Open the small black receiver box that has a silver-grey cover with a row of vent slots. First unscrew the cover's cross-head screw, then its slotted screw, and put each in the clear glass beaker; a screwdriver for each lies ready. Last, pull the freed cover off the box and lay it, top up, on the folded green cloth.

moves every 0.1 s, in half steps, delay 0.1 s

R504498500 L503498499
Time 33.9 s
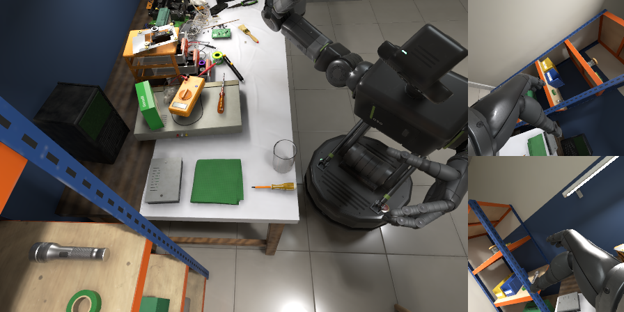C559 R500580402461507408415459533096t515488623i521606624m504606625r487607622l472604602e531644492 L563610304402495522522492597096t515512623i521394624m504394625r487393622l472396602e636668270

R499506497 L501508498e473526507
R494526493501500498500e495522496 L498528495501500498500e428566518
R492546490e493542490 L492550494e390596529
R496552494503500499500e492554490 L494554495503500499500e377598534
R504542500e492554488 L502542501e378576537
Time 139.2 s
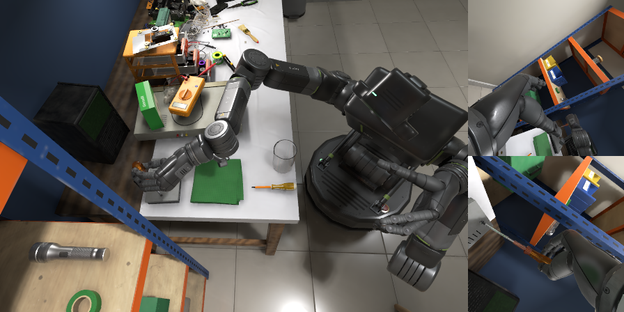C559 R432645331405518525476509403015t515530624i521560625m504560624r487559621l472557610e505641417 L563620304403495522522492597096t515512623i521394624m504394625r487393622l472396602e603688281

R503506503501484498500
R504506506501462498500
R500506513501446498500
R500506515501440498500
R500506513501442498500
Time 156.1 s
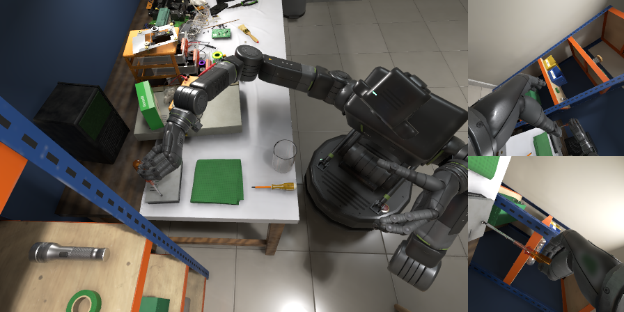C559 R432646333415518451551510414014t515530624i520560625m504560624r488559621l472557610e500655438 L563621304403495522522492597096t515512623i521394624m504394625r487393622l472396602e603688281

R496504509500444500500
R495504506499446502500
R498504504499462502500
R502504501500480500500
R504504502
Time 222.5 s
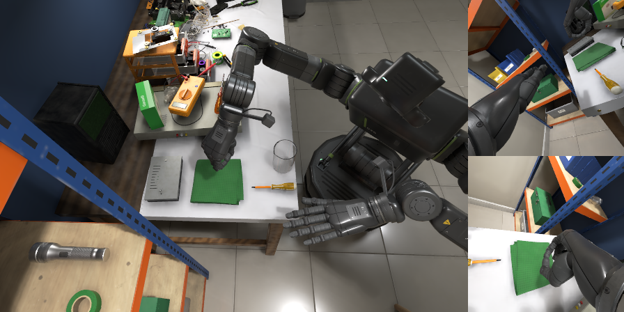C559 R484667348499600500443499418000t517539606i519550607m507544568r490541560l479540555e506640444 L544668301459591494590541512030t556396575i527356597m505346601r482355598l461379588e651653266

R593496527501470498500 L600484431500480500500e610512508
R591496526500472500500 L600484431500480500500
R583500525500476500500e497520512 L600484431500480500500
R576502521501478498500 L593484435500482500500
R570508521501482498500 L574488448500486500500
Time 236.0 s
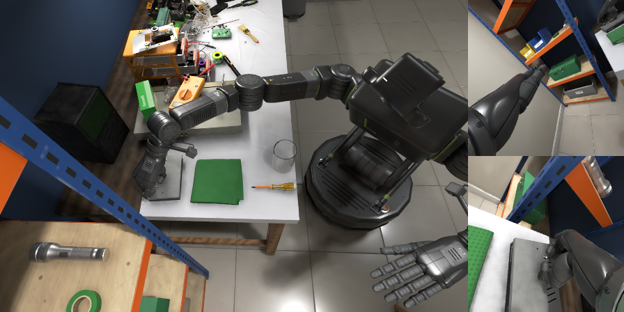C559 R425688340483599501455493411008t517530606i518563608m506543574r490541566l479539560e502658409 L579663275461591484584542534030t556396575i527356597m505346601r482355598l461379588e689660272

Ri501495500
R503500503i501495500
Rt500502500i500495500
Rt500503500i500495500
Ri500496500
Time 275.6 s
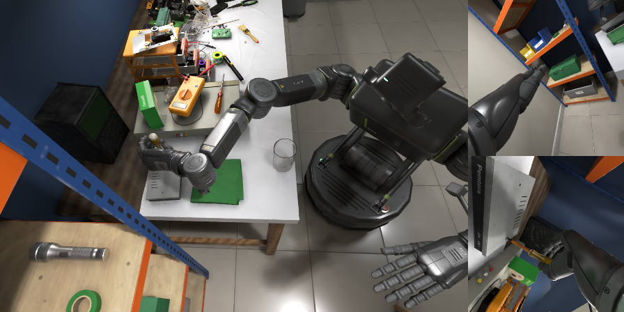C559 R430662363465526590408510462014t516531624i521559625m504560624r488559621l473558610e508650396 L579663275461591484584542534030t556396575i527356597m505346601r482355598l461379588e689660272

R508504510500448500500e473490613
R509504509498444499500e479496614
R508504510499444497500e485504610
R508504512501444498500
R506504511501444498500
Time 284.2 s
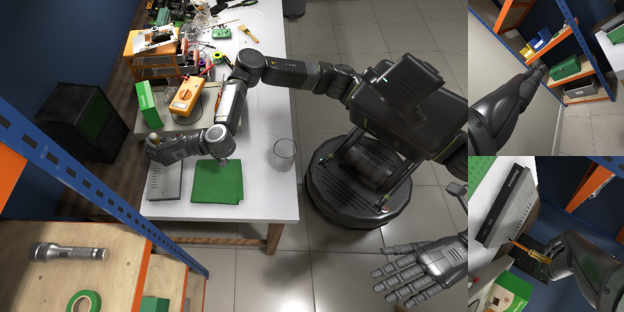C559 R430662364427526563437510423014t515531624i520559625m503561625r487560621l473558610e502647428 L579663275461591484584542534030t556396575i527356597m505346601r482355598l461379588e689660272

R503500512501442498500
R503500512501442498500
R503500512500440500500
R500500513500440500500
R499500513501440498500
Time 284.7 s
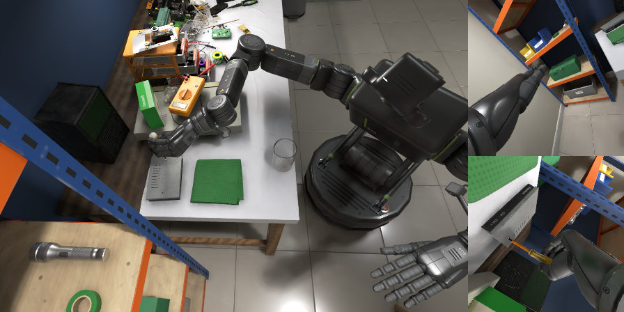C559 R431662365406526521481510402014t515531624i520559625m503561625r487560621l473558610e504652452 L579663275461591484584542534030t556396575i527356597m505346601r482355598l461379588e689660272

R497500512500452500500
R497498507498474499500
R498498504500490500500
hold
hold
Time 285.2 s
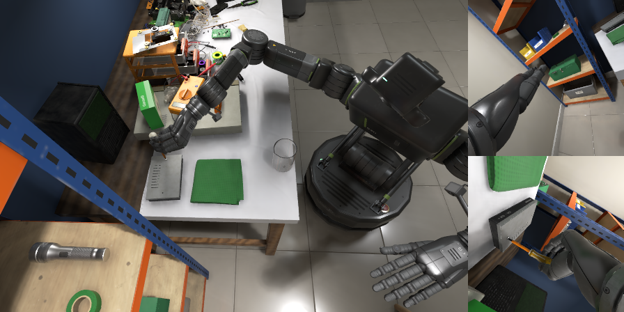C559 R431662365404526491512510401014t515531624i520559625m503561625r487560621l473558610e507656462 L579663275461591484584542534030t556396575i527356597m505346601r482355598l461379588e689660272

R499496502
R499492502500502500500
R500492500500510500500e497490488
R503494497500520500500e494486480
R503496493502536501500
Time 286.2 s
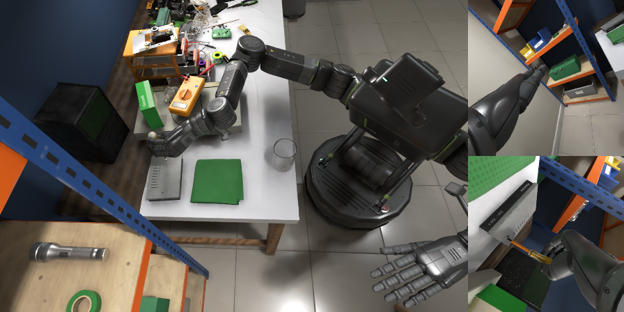C559 R430661365411526536465510407014t515531624i521559625m503561625r487560621l473558610e503651447 L579663275461591484584542534030t556396575i527356597m505346601r482355598l461379588e689660272

R498496490500562500500e498478383
R497498492500560500500e504486381
R494498493500560500500
R494498495502560501500
R494498495502556501500
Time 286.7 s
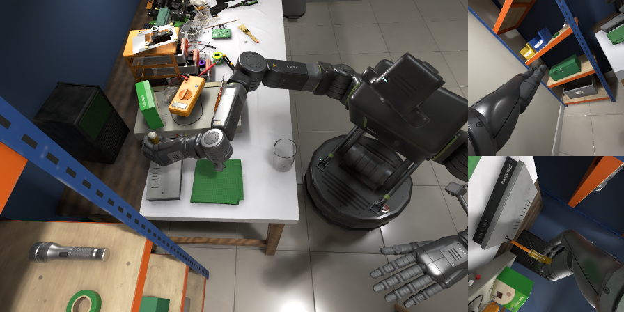C559 R430661364440527576423510436014t515531624i521559625m503561625r487560621l473558610e503646420 L579663275461591484584542534030t556396575i527356597m505346601r482355598l461379588e689660272

R494498495500554500500
R495498498500542500500
R498500499500528500500
R501502503500514500500
R501504503
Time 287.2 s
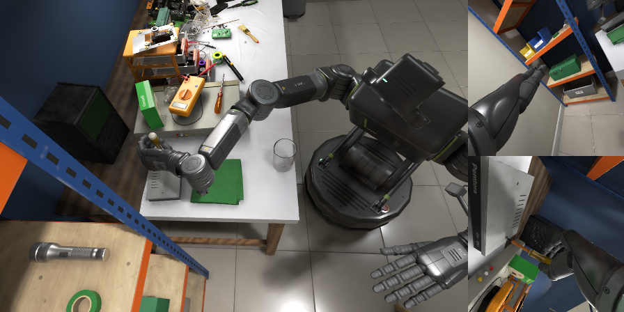C559 R430661363471526592406510468014t515531624i521559625m503561625r487560621l473558610e510649392 L579663275461591484584542534030t556396575i527356597m505346601r482355598l461379588e689660272

R502504505500490500500
R504504506500474500500
R505502509500464500500e467480593
R507502510500454500500
R507502508500448500500
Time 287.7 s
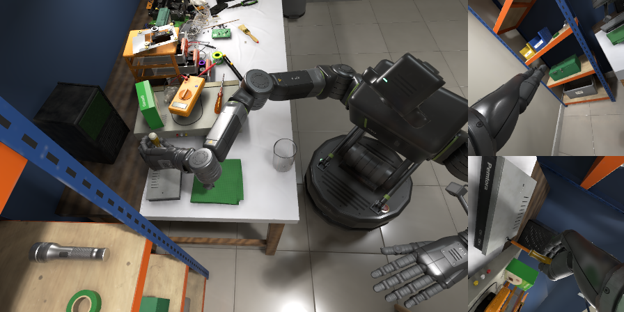C559 R430662364457526586412510453014t514531624i521559625m503561625r487560621l473558610e506648401 L579663275461591484584542534030t556396575i527356597m505346601r482355598l461379588e689660272

R508502510499444497500
R508502510499442497500
R508502512501440498500
R506502511500442500500e498514607
R505500513500442500500t504541479i499471484r501492497e504518603
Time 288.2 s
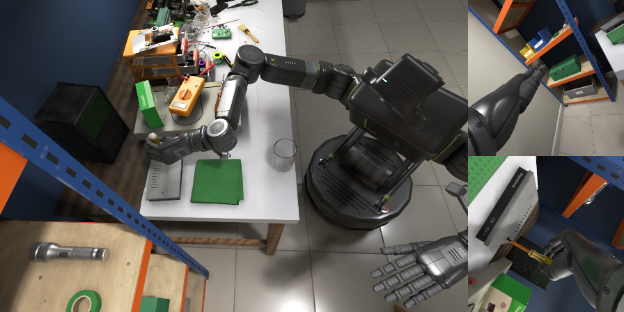C559 R430662364422526556444510418014t514531624i521559625m503561625r487560622l473558610e502647429 L579663275461591484584542534030t556396575i527356597m505346601r482355598l461379588e689660272

R505496513498442499500m502489494e509522596
R505496513500442500500e511526591
R503496512500440500500e515526584
R501498512500440500500e519522574 Le499498497
R500498513500442500500
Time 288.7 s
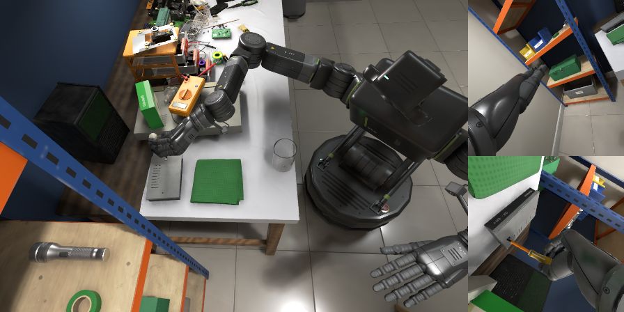C559 R431662365404527513490511401014t515531624i521559625m505561624r487560621l473558610e504652453 L579663275461591484584542534030t556396575i527356597m505346601r482355598l461379588e689659272

R499496511499460502500
R499496506497482501500
hold
hold
hold
hold
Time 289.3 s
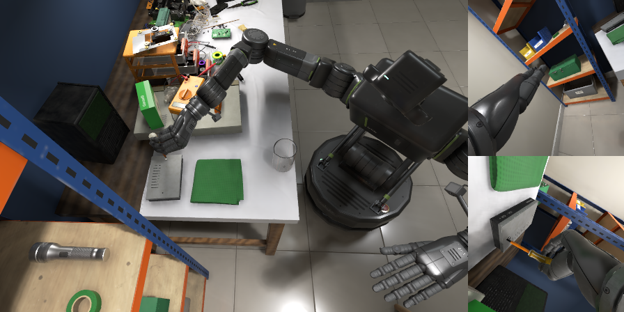C559 R430662365404526491512510401014t515531624i521559625m505561624r487560621l473558610e507655462 L579663275461591484584542534030t556396575i527356597m505346601r482355598l461379588e689659272

Rt504542479m500490496
R502494501
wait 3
R502494501
R502490501
R503490499500510500500
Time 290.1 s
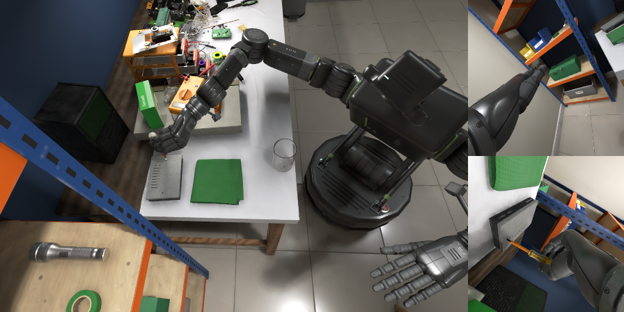C559 R430662365404526491512510401014t515531624i521559625m505561624r487560621l473558610e507655462 L579663275461591484584542534030t556396575i527356597m505346601r482355598l461379588e689659272

R502494496500520500500
R503498493500538500500
R501500492500552500500e481480434
R501496487500560500500e480472418
R499494488500560500500e481472406
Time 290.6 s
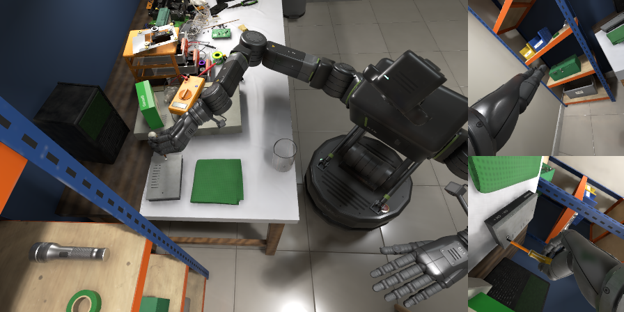C559 R430661365404527512490510401014t515531624i521559625m504560624r487560621l473558610e505653455 L579663275461591484584542534030t556396575i527356597m505346601r482355598l461379588e689659272

R498494490500560500500e485472397
R499498493500562500500e491476388
R497498492501562503500
R497500492502562501500t505542478i499472485m500490496
R494498493502560501500
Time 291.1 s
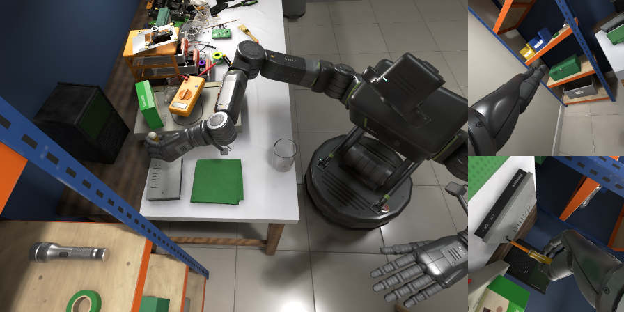C559 R430661364423527558442510419014t515531624i521559625m505560624r487560621l473558610e502647431 L579663275461591484584542534030t556396575i527356597m505346601r482355598l461379588e689660272

R494496495500560500500
R494498495500556500500
R494498495500554500500
R496498498500542500500
R499498502500528500500
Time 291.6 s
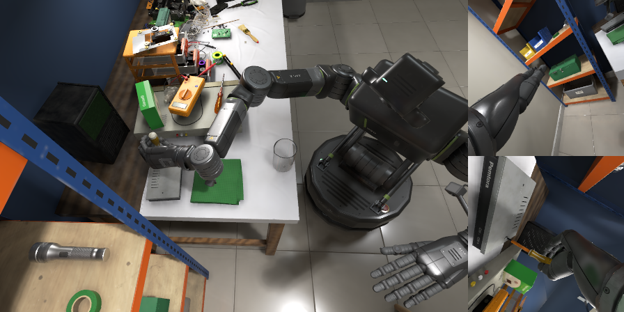C559 R429661364460527588411510456014t516531624i520559625m504560624r488559621l473558610e506648401 L579663275461591484584542534030t556396575i527356597m505346601r482355598l461379588e689660272

R500500504500514500500
R500506504
R501506503502490501500
R503502503502474501500e475484565
R506502507500462500500
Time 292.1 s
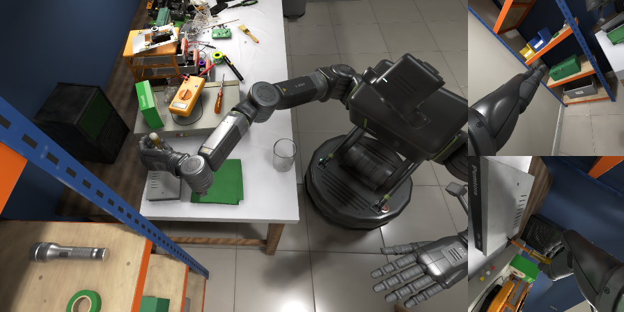C559 R430662363471526592406510467014t515531624i520559625m504560624r488559621l473558610e510650392 L579663275461591484584542534030t556396575i527356597m505346601r482355598l461379588e689660272

R507502510498454499500
R508500510498448499500
R508500510498444499500
R508500510500442500500e486500612
R508500510500442500500
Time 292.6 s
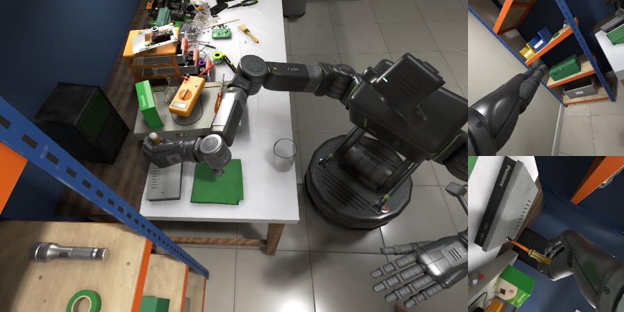C559 R430662364438526574426510434014t516531624i520559625m504560624r488559621l473558610e503646419 L579663275461591484584542534030t556396575i527356597m505346601r482355598l461379588e689660272

R506500511501442498500
R505500513501442498500
R503500512501442498500
R503500512500440500500
R501500512500440500500e520522586
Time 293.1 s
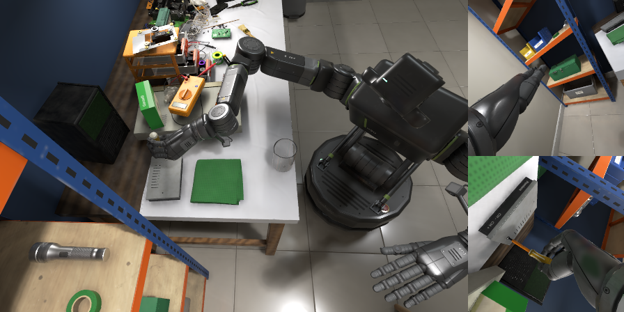C559 R431662365410526536465510407014t516531624i520559625m504560624r488559621l473558610e503650445 L579663275461591484584542534030t556396575i527356597m505346601r482355598l461379588e689660272

R500500513501440498500
R500500513501442498500
R498500510498460499500
hold
R499500502500494500500
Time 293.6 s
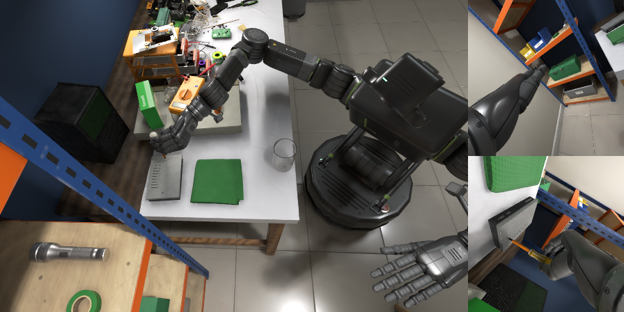C559 R431662365404526493510510401014t516531624i520559625m504560624r488558621l473558610e507654462 L579663275461591484584542534030t556396575i527356597m505346601r482355598l461379588e689660272

hold
hold
hold
R499494502
R500492500500502500500
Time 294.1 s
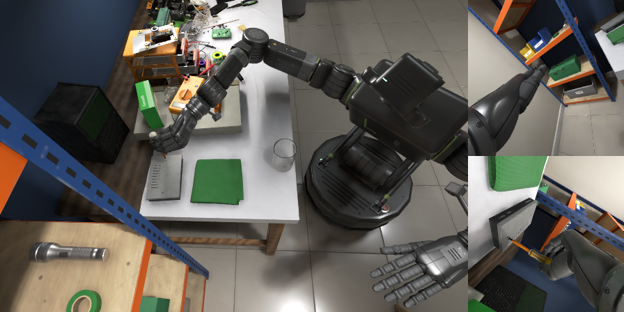C559 R431662365404526490513510401014t516531624i520559625m504560624r488558621l473558610e507655463 L579663275461591484584542534030t556396575i527356597m505346601r482355598l461379588e689660272

R501492498500510500500
R502492496500520500500
R501496494500536500500
R500496491500552500500
R501496489500560500500e480468414
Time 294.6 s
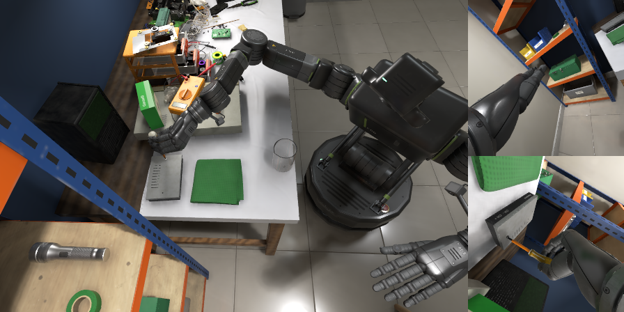C559 R430661365404527507496510401014t516531624i520559625m504560624r488558621l473558610e506654459 L579663276461591484584542534030t556396575i527356597m505346601r482355598l461379588e689660272

R501494489499562502500
R500494491499562502500
R498498490502562501500
R495498491502562501500t503542478r501494498
R495498491500562500500
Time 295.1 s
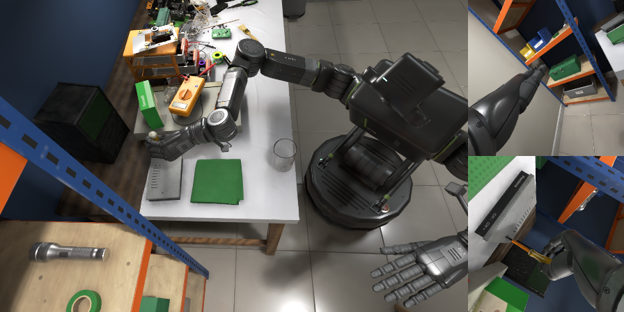C559 R430661364420527554447510416014t516531624i520559625m504560624r488558621l473558610e502647437 L579663275461591484584542534030t556396575i527356597m505346601r482355598l461379588e689660272

R494496493500560500500
R494496493500560500500e520498369
R495498496500556500500e527504369
R495498496502552501500
R496498500500542500500
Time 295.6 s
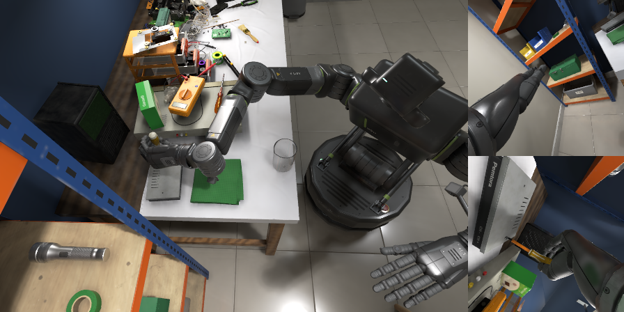C559 R430661364456527586413510452014t516531624i520559625m504560624r488558621l473558610e505646407 L579663275461591484584542534030t556396575i527356597m505346601r482355598l461379588e689660272

R497500501500528500500
R499502502500516500500
R501504503
R503504503500490500500
R504502506500474500500
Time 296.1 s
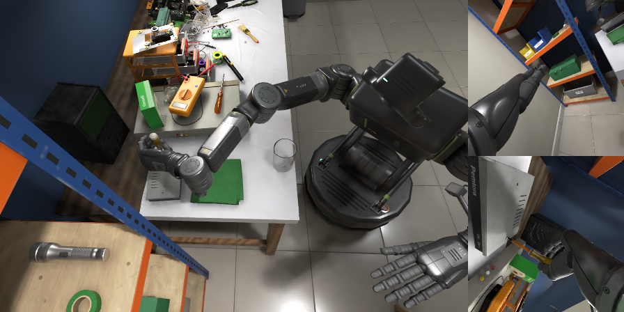C559 R430661363472526592406510469014t516531624i520559625m504560624r488558621l473558610e511650390 L579663275461591484584542534030t556396575i527356597m505346601r482355598l461379588e689660272

R505502509500462500500
R507502510500454500500
R509502509500448500500
R509502509498442499500e479492618
R508502510499442497500
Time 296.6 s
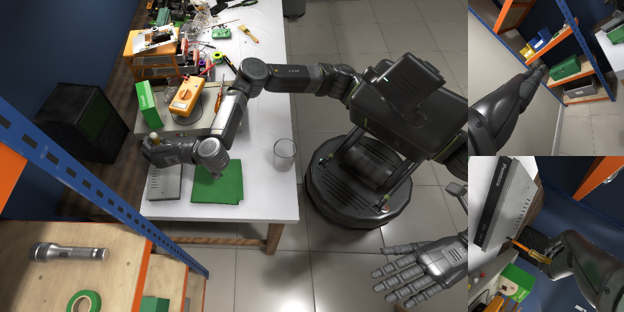C559 R430661364442525577422510438014t516531624i520559625m504560624r488559621l473558610e504646413 L579663275461591484584542534030t556396575i527356597m505346601r482355598l461379588e689660272

R506502511501442498500
R506502511501440498500
R506502511500440500500
R503502512499440497500
R503502512501440498500e515522593
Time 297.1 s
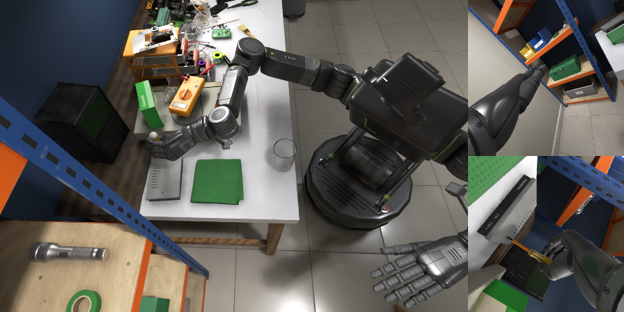C559 R431661364412526540461510408014t516531624i520559625m504560624r488558621l473558610e502648440 L579663275461591484584542534030t556396575i527356597m505346601r482355598l461379588e689660272

R500502513501440498500
R500502513500440500500
R500502513500442500500
R500502509500460500500
R498502505500480500500
